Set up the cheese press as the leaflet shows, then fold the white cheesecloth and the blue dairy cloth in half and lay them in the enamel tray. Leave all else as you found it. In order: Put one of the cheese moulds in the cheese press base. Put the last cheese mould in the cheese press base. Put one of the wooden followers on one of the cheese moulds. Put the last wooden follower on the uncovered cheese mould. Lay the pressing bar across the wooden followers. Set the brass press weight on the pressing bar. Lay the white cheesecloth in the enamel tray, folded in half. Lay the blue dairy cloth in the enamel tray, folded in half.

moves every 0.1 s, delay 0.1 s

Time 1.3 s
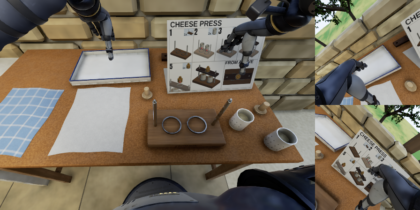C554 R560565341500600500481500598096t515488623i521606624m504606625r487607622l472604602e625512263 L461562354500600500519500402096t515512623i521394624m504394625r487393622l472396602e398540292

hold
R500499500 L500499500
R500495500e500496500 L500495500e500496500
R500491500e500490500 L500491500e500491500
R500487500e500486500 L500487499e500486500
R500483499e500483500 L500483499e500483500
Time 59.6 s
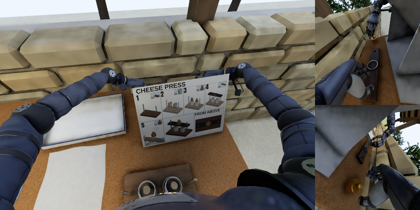C554 R567643390484586548401488488062t515508624i521585625m504585625r487585622l473588609e607591296 L478645370521597488420510440028t515475624i521432625m504432625r488431622l473429609e413583295

L501501501500501500500
R500499500
hold
hold
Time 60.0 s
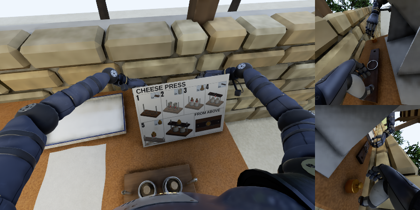C554 R568643390484586548401488489062t515508624i521585625m504585625r487585622l473588609e607591296 L479647370521597488420510441028t515475624i521432625m504432625r488431622l473429609e415583295

hold
R499508500 L499507499
R499517500 L499514499
R500523500 L500516500
R500524500 L500515501
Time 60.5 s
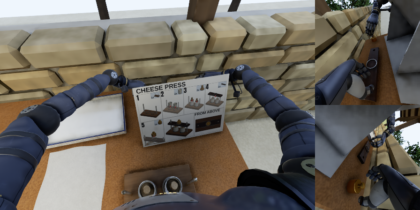C554 R567646390484586548401488489062t515508624i521585625m504585625r487585622l473588609e606592296 L479650370521597488420510441028t515475624i521432625m504432625r488431622l473429609e416585295

R500521499e493505502 L501513500
R500514499t500506500i500495500m500496500r500496500l500497500e496502502 L499509499
R500507500t500513500i500487500m500488500r500488500l500489500 L492507498
Rt500513500m500488500r500488500l500489500 L485506497t499500501e490500496
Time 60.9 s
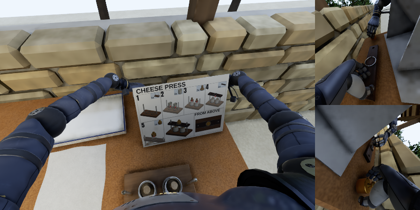C554 R567655390484586548401488489060t515510624i521584625m504584625r487585622l473587610e603595297 L479654371521597488420510441028t516474624i521432625m504432625r488431622l473429609e419587295

Rt500511500i500488500m500488500r500488500l500490499 L479505497e486499495
Rt500499500i501500500m500499500r500495500 L475505496t497506502e484501493
Rt500509498i500496499m501498498l500497500 L474505496t497508502e486502492
Rt501521495i500491498m501496498 L476505496t496510502e488502493
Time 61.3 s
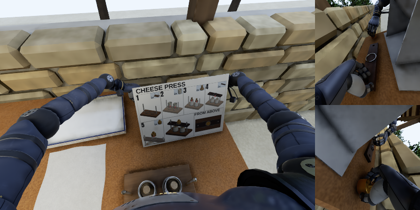C554 R567655390484586548401488489042t515518625i521574626m503575626r487570622l473573609e602595298 L472654370521597488420511441021t517468623i521432625m504432625r488431622l473429609e413587293

Rt502528493i499486497m501492498 L480505497t499503500e490500493
Rm500491498 L485503497t500499499r499505499
Rt503527493i499483497m500488498r500498500l500498500 L490495498t501498499r499506499
Rt503523494i499485497m500489497 L495486499499498500500t501503500i500496500m500496500r499502499l500496500
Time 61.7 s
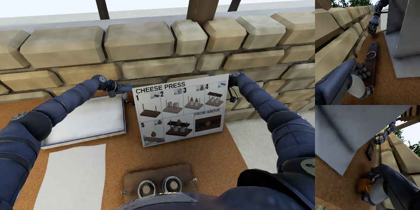C554 R567656390484586548401488489039t515521624i521574625m504576626r487570622l473572609e602595297 L465654369522597489420511441030t514477625i521432625m504432625r488427622l473429609e409587291

Rt502518496i499488498m501491498l500498500 L498483502499494500500t501512500i500487500m500487500r500488500l500487500
L499487503499490500500t500520500i500480500m500480500r500480501l500483500
L498492504499485500500t500519500i500481500m500481500r501482501l500484498
Rt502520495i500487497 L498495504498482501500r500487500
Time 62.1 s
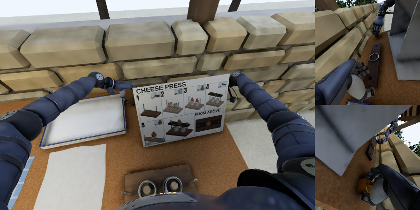C554 R567656390484586548401488489039t515521624i521574626m504576626r487568622l473570609e603595297 L463649369522597489424510436044t515483624i521423625m504423625r487424622l472420610e404584290

Rt502523494i500486497m500490497 L498496505498482500500l500495498e490485500
Rt502521495 L499497505498482500500t500502500r500497499e492483502
Rt502519496i499488498m500491498 L500498504498482500500
L501498503498482500500
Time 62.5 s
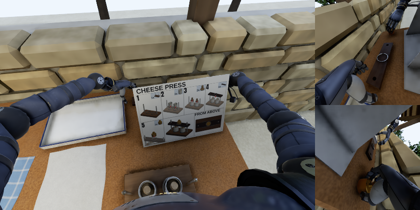C554 R567656390484586548401488489039t515521624i522574625m503576626r487568622l473570609e603595297 L462647371524597493446508416076t515498624i521408625m504408625r487407622l473409608e400578289

Rt502521495i499487497m501490497 L501498503498481501500
Rt503524494i499485497m501489497 L503499502498481501500
Rt503527492i499483496 L506499500498481500500
L508500499498481500500
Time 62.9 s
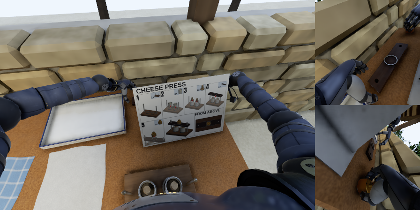C554 R567656390484586548401488489039t515521624i521574626m503576626r487568622l473570609e603595297 L462646372525597497468505406076t515499625i521408625m504408625r487407621l473408608e399570292

L509500499498482500500
Rm501488496 L509501499498482500500
L508501500499484500500
L507500500499487501500
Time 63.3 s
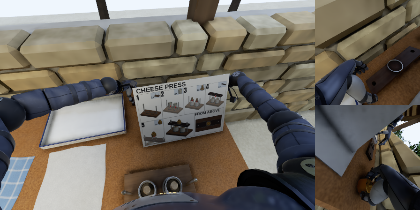C554 R567656390484586548401488489039t515521624i521574626m503576626r487568622l473570609e603595297 L466646372525597501495502400076t515499625i521408625m504408625r487407621l473408608e401573292

L505501499499491501500
L504500499499494500500
hold
hold
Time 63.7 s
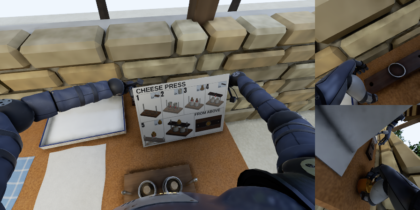C554 R567656390484586548401488489039t515521624i521574626m503576626r487568622l473570609e602595297 L468647372524597504514500401076t515499625i521408625m504408625r487407621l473408608e404575293

hold
hold
hold
L505508501500499500500
L511515502500499499500
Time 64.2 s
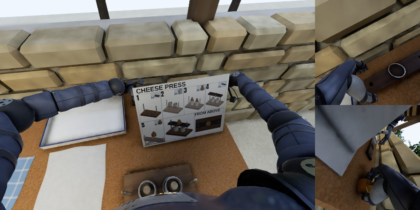C554 R567656390484586548401488489039t515521624i521574626m503576626r487568622l473570609e603595297 L469647372524597504514500401076t515499625i521408625m504408625r487407621l473408608e404575293

Rt503523494i499485497m501489497 L515518502500499499500
Rt503519495i499487497m501490497 L515517503501499499500
L516514503e517508505
Rt503522494i499485497m501489497 L516509503
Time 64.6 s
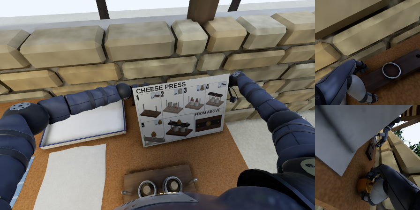C554 R567656390484586548401488489039t516521624i521574626m504576626r487568622l473570609e603595297 L475655373526597504515500401076t515499625i521408625m504408625r487407621l473408608e410581294

Rt503525493i499484496 L515506502
Rt503526493i499483496m501488497 L512505501
L507502501
hold
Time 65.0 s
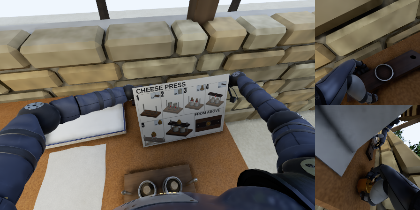C554 R567656390484586548401488489039t516521624i521574625m504576626r487568622l473570609e602595297 L481658374526597504515500401076t515499625i521408625m504408625r487407621l473408608e416583296

L500500500
Lt500496500i500504500m500504500r500505500l500505501
Lt500489500i500512500m500512500r500513500l500513501
Lt500489500i500512500m500512500r500513500
Lt500489500i500512500m500512500r500512500l499507499
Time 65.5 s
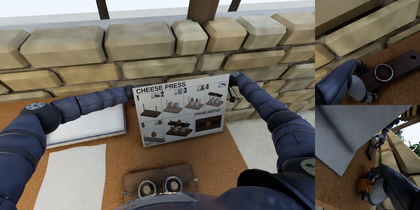C554 R567656390484586548401488489039t516521624i521574625m504576626r487568622l473570609e603595297 L481658374526597504516500401071t515497625i521410625m504410625r487410621l473412610e417583296

Lt500495500i500512500m500512500r500512500l500493499
Lt500491500i500504500m500501500r500501500l499500500
Lt502467494i500512498m500504498r500503499l500501500
Lt504446482i499521494m500508496r501504499l500502500
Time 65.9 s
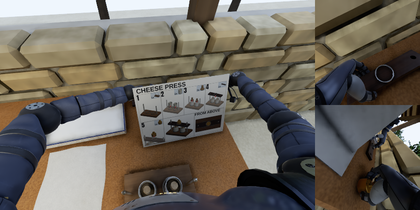C554 R567656390484586548401488489039t516521624i521574625m504576626r487568622l473570609e603595297 L481658375526597504516500401054t516492625i521423626m504423626r487424622l472417609e417583296

Lt505444479i499527493m500513496r501507499l501503500
Lt505445477i499532491m501519495
Li500534490
Lt504446477l500502500
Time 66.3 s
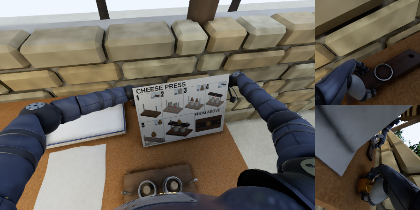C554 R567656390484586548401488489039t516521624i521574625m504576626r487568622l473570609e603595297 L481658374526597504515500401051t516486625i520420625m504420625r487421622l473421609e417583296

Ll500502500
R501499500 L499499500
R502492500 L495496501
R503484500 L489491503
R503475500t500527492 L485487504
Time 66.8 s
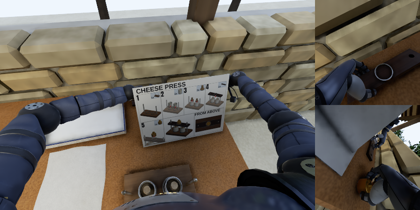C554 R568655389485586548401489489039t517521624i521574625m504575626r487568622l473570609e603595297 L480657374526597504516500401051t517487625i521421625m504421625r488421622l473422609e416583296

R503467499 L483485503
R504461500 L484480502
R506458500 L486474503e486481500
R506456500 L488469503t502445477i499533491r500508499l500502500
